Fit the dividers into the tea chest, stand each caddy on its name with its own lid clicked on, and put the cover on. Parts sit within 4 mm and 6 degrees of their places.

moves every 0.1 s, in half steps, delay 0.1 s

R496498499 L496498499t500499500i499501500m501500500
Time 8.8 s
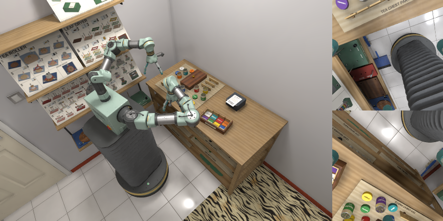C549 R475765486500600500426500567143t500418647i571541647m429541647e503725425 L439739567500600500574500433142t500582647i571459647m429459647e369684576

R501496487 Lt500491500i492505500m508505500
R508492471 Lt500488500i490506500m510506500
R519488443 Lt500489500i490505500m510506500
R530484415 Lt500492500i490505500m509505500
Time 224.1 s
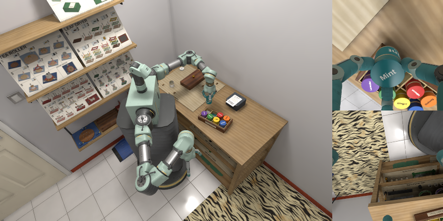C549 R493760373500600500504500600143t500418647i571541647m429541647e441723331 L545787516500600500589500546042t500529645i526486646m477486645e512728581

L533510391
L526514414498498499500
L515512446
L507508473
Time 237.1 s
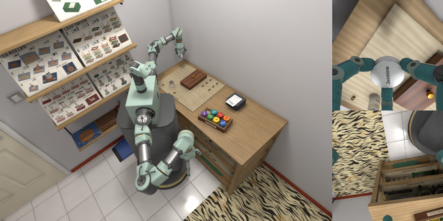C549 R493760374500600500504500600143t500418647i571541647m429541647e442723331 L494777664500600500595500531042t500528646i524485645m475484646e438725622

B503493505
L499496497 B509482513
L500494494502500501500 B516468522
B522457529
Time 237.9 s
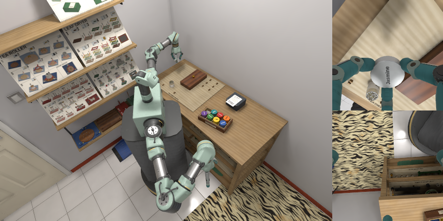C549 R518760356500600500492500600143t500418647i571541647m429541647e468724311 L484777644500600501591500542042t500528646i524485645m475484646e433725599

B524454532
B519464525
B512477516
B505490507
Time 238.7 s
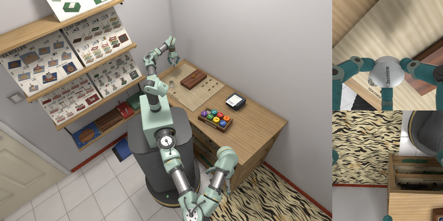C549 R537759348500600500483500599143t500418647i571541647m429541647e497723295 L477778631500600500587500550042t500528646i524485645m474485646e431725578

hold
hold
hold
hold
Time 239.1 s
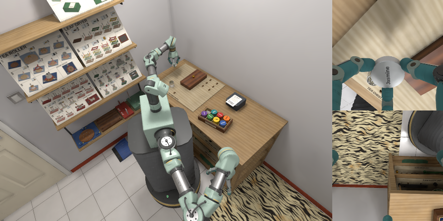C549 R538760347500600500483500599143t500418647i571541647m429541647e496723295 L478777630500600500587500550042t500528646i524485645m474485646e431725578

hold
hold
hold
hold
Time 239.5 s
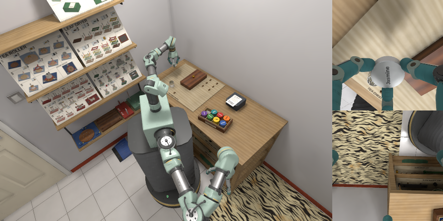C549 R537759347500600500483500599143t500418647i571541647m429541647e496723295 L478777631500600500587500550042t500528646i524485645m474485646e431725578

L492508482
L486520466
L474538442500502500500
L468552420
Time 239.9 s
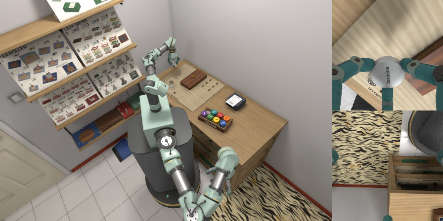C549 R537760347500600500483500599143t500418647i571541647m429541647e496723295 L477779628500600500587500550042t500528646i524485645m474485646e429725577

L461564404500504500500
L460570396e411512470
Re504504500 L460570396498504499500i471519482m532521479e418518469
L464566401
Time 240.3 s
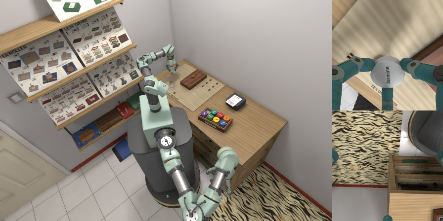C549 R537760347500600500483500599143t500418647i571541647m429541647e496723295 L471789615499600501587500548042t500528646i524485645m474485646e416725574

L470554419498502499500
L475542438
L483524461500502500500
hold
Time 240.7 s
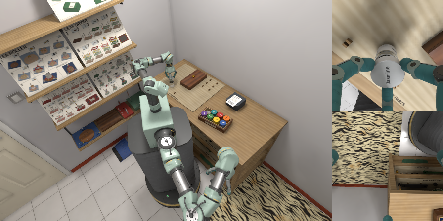C549 R537760347500600500483500599143t500418647i571541647m429541647e497724295 L467797603499600501588500548042t500528646i524486645m474485646e407728570

hold
L497500497
hold
hold
L497510501499500497500
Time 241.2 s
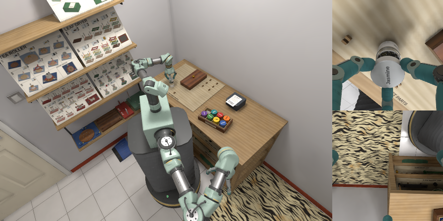C549 R537760347500600500483500599143t500418647i571541647m429541647e497724295 L466799601499600501588500547042t500528646i524486645m475485646e405728569

L499520502497500497500
L499528502
L499530502
L500526500499500497500
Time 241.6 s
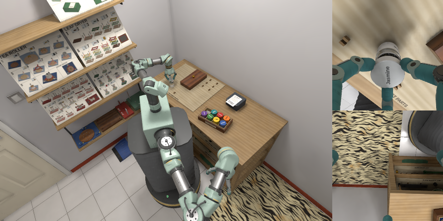C549 R537760347500600500483500599143t500418647i571541647m429541647e497724295 L466801602500600500588500547042t500528646i524486645m475485646e406728569

L498522499
hold
hold
hold
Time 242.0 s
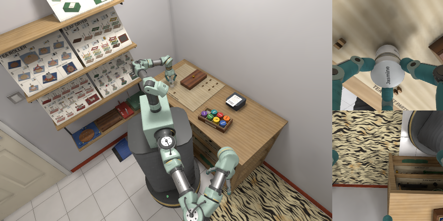C549 R537760347500600500483500599143t500418647i571541647m429541647e497724295 L466805602501600499588499547042t500528646i524486645m475485646e406729569

hold
L498508499t499469484i465521477m537524474
L499516497t499462477i458525467m544528463e506510502
L499526497t499461476i457526465m544528461e507512503
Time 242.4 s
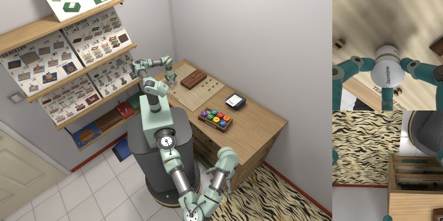C549 R537760347500600500483500599143t500418647i571541647m429541647e497724295 L466806602501600499588499547041t500528646i524486645m475485646e406729569

L499528497t499461475i457526464m545528460e507512503
L498530499i458526465e507510503
L498534499t499461476m544529461e507510503
Li456525463m544527463
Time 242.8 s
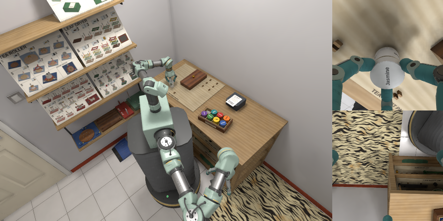C549 R537760346500600500483500599143t500418647i571541647m429541647e497724295 L467808602502600500588498547041t500527645i524486645m475484645e406731569

hold
L496516500
L496502500
L496484500
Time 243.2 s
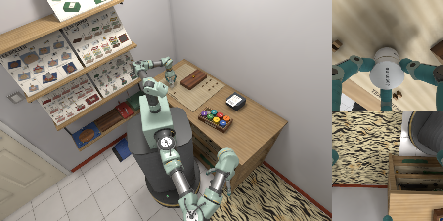C549 R537760346500600500483500599143t500418647i571541647m429541647e497724295 L467808602502600500588498547041t500527645i524486644m476483644e407731569

L496468499
L496456499
L497450497
L497462497
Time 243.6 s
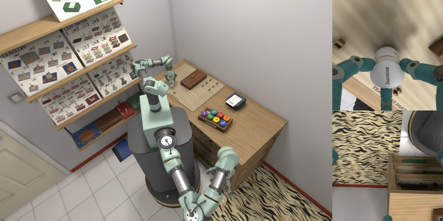C549 R537760347500600500483500599143t500418647i571541647m429541647e497724295 L467804602501600499588499547041t500527645i524486645m476483645e406730569

L499476497
hold
hold
hold
